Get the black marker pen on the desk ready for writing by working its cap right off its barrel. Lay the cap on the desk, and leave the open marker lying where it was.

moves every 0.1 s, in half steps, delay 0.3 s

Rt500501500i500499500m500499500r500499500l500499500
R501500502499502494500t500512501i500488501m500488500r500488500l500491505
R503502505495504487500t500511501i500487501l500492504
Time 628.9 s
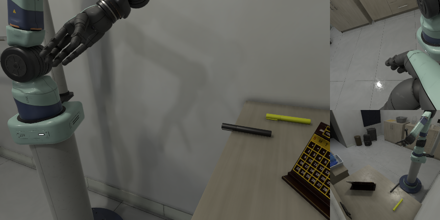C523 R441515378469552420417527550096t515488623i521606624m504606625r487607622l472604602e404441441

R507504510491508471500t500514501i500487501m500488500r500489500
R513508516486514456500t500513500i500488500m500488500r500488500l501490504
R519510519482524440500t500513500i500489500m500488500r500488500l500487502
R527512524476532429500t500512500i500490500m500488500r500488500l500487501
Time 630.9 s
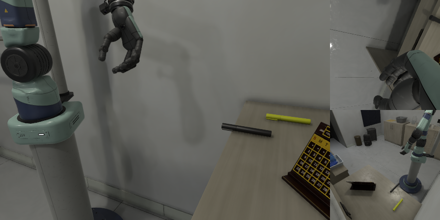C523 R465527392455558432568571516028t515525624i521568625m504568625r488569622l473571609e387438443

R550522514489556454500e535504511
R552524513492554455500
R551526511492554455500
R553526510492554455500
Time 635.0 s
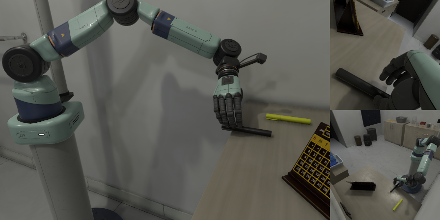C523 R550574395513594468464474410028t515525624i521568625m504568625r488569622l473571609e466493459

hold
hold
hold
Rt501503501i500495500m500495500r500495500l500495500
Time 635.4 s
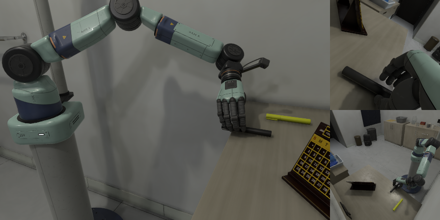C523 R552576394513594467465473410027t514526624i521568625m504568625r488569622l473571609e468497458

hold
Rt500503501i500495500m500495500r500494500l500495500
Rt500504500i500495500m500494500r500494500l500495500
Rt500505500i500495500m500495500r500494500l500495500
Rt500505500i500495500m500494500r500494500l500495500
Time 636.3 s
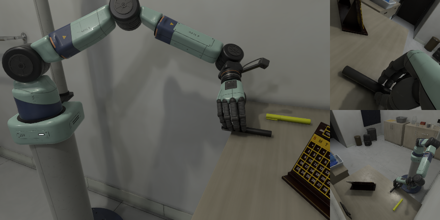C523 R552576394513594467465473410014t515532625i521560626m504560626r487559622l472562609e467497458

Rt503532486i499483494
R496502500505502497500t502530486i499482493m501490496
R491500500512502496500l500499500
R486500499522502491500
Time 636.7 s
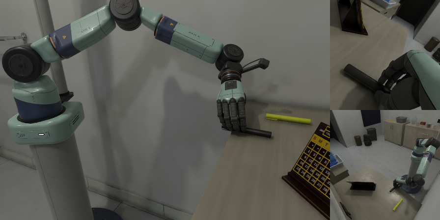C523 R552577394513593467465473410010t516534624i521560625m503559625r487557622l472557609e468497458

R484500499532502488500r500495498
R487502498542502485500
R491502496545502483500
R494504494545502483500
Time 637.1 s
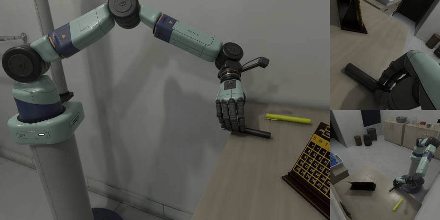C523 R551576394515595471464478409010t517535624i520560625m504559625r488557622l472556609e467495457

R495504496543502484500
R500504496537500485500t500529486i500481492r501495498
R503504496530500489500
R508504498519500492500
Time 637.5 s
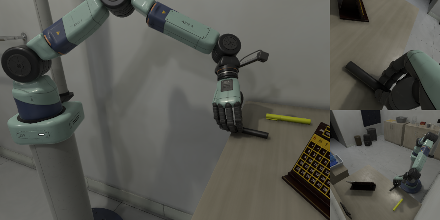C523 R549576394523597493462502407009t517535624i520561625m504559625r487556622l472556609e463485449

R510504497
R510504497t498525489i499484494m501492496r501496498
R509504495t497520492i499487495m501494497r501497499
R511504494t497514495i500490497m500496498r500498499
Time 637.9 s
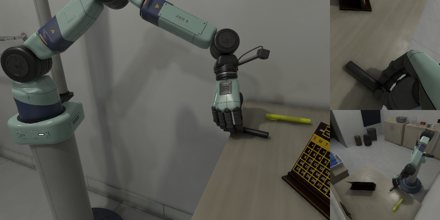C523 R550576394531595509462521410010t517535624i521560625m504559625r487556622l472556609e460481441

Rt497511497i500493498m500497499
R510504497
Rt500514496i500495499r500499500
Rm500498499
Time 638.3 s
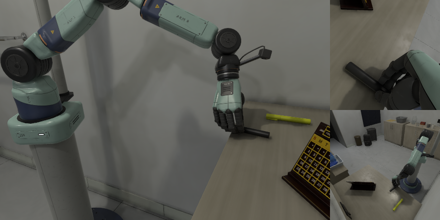C523 R551576394531595511462522410011t515533624i520559625m504558625r488556622l472556609e460481440

Rt502515495
Rr501498499
Ri500494498
R505504497
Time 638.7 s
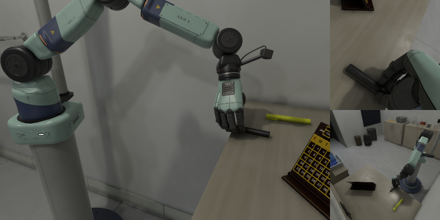C523 R551576393531595511462523410012t513532624i521559625m504558625r487556622l472556609e461482440

R507504496t503514496
R509504495
hold
hold
hold
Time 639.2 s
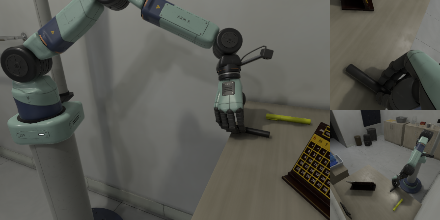C523 R551576393531595511462523410012t513532624i521559625m504559625r488556622l472556609e461482440

hold
R502502504488502507500
R503500505476504510500t503511497i500496499m500498500r500499500
R504498507474504511500t501504499i500499500m500499500r500499500
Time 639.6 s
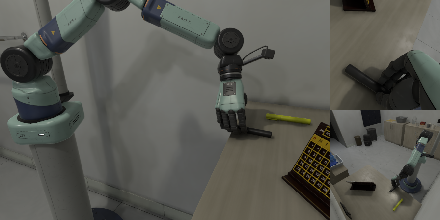C523 R552576393531594511463523410012t514532624i521559625m504559625r488556621l472556609e461482439

R502498504t500499500i500501500m500501500r500501500l500501500
Rt499497500i500503500m500503500r500503500l500504500
R500500500t500495500i500505500m500505500r500504500l500506500
Rt501492500i500508500m500508500r500509499l500514500
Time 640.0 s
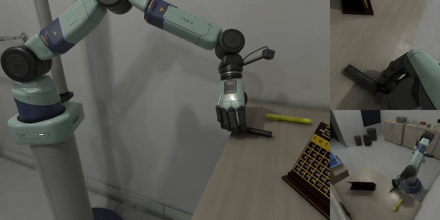C523 R552576393527596503461514409012t514532624i521559625m504559625r488556622l472556609e463485443

Rt501495500m500507500r500509500l500511500
Rr500508500l500508500
hold
hold
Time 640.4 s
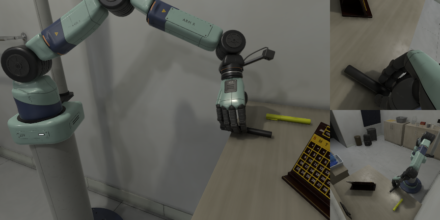C523 R552576393526597499460510409023t514527624i521565625m504564625r488561622l472563609e463486445

Rr500501500
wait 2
R495500503
R486498507
R473498514501502497500
R463498520502504495500
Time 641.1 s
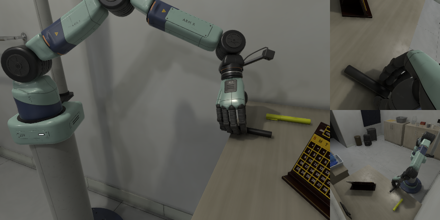C523 R552576393526597499460510409030t514524624i521568625m504569625r488569622l472571609e463486445

R456502523503506494500
R457506525503508494500
R464508521
R472508515503506496500
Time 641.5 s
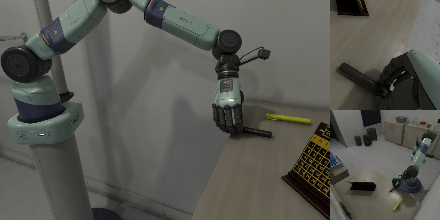C523 R549576395527596499459511409030t514524624i521568625m504569625r488569622l472571609e461483447

hold
R492504502
hold
hold
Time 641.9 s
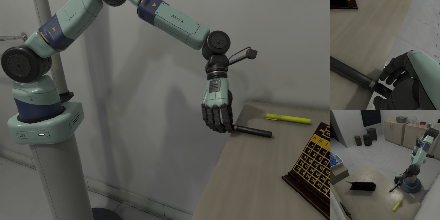C523 R543577399530595500457513411030t514524624i521568625m504569625r488569622l472571609e458478450

R500500500t501505500i500495500m500495500r500495500l501495500
hold
Rt500505500i500495500m500495500r500495500l500495500
Rt500504500i500495500m500495500r500495500l500495500
Rt500504500i500495500m500495500r500495500l500495500
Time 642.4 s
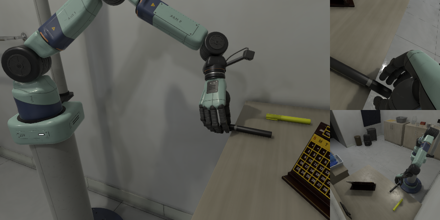C523 R542577399531595500456514411028t515525624i521568625m504568625r488568622l472570609e457477450

Rt500504500i500495500m500494500r500495500l500495500
Rt500499500i500499500m500494500r500495500l500495500
Rt500504499i500498499m500499499r500495500l500495500
Rt501510497i499496498m500499498
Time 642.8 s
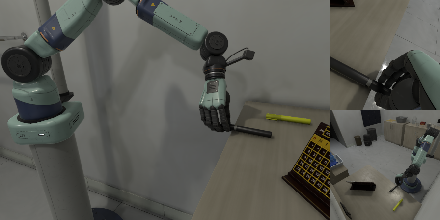C523 R542577399530595500456514411016t515530624i521561626m504561626r488561622l472563609e457477450

Rt501515495i499494498
Rt501514496m500497498
R495500503503500505500t501512497i500493498m501495498r500499500
R489498506506500511500t501510497
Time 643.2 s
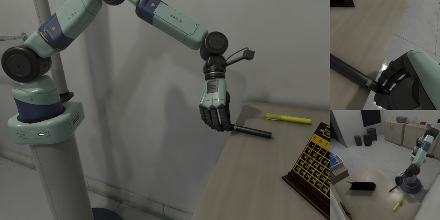C523 R542577399530595500456514411014t515531624i521560625m504560626r488556622l472557609e457477450

R479500511506500511500
R468502517m500495498
R461504521
R458502520
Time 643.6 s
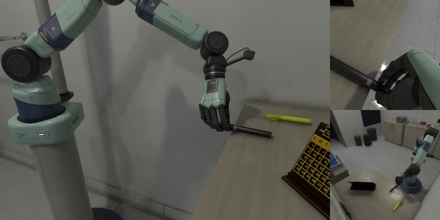C523 R541577399529596501456514412013t515533624i521560625m504561625r488554622l472557609e457477449

R464502517
R473500512
R484500508
hold
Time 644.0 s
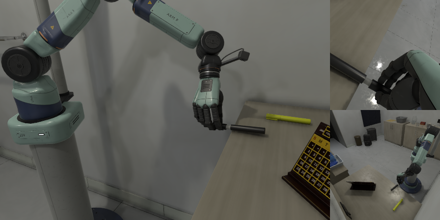C523 R536578402526597502455514412013t515533624i521560625m504560625r488554622l472557609e455474451

hold
hold
R504500498
R511500494500498500500
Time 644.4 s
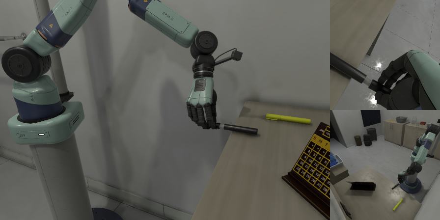C523 R532578404526597502455514412013t515533624i521560625m504560625r488554622l472557609e453472452

R519500488
R527500483500494500500
R533500480500494500500
R535500481500494500500
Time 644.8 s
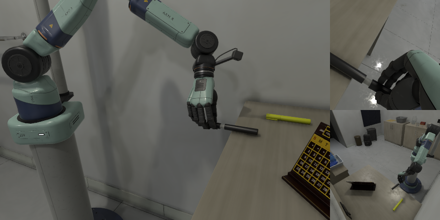C523 R533578403526597503456514412013t515533624i521560625m504560625r488554622l472557609e453472452

R530500484500494500500
R522500486
hold
hold
